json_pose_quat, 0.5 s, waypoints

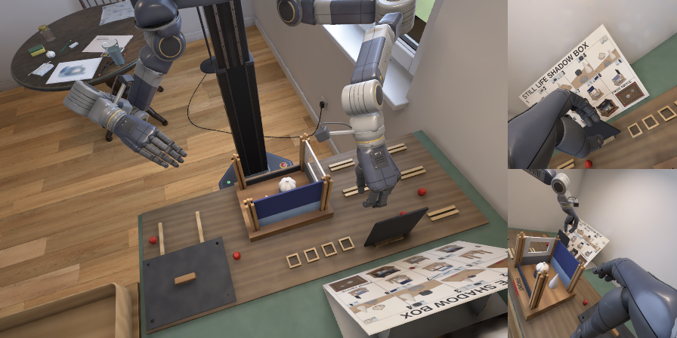R 410 -275 1157, 13 39 -91, 78 53 34, 96, tips 15 -12 123, 21 106 124, 4 106 125, -13 107 122, -28 104 102. L 672 159 1088, 1 -1 -100, -100 -3 -1, 20, tips 15 -29 125, 24 -64 126, 7 -64 126, -10 -40 66, -21 -39 59. Base. Camera 953 -127 1708, -59 7 -80, 27 95 -12
{"right": {"position": [0.410, -0.275, 1.157], "rotation": [0.028, -0.437, -0.875, -0.207], "gripper": 0.096, "thumb": [0.015, -0.012, 0.123], "index": [0.021, 0.106, 0.124], "middle": [0.004, 0.106, 0.125], "ring": [-0.013, 0.107, 0.122], "little": [-0.028, 0.104, 0.102]}, "left": {"position": [0.672, 0.159, 1.088], "rotation": [0.003, -0.718, 0.696, -0.007], "gripper": 0.020, "thumb": [0.015, -0.029, 0.125], "index": [0.024, -0.064, 0.126], "middle": [0.007, -0.064, 0.126], "ring": [-0.010, -0.040, 0.066], "little": [-0.021, -0.039, 0.059]}, "base": [0.000, 0.000, 0.000]}

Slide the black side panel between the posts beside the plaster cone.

{"right": {"position": [0.410, -0.274, 1.157], "rotation": [0.028, -0.437, -0.875, -0.206]}, "left": {"position": [0.719, 0.243, 1.058], "rotation": [0.000, -0.707, 0.707, 0.000], "gripper": 0.019, "thumb": [0.015, -0.030, 0.124], "index": [0.023, -0.065, 0.126], "ring": [-0.010, -0.040, 0.065]}}
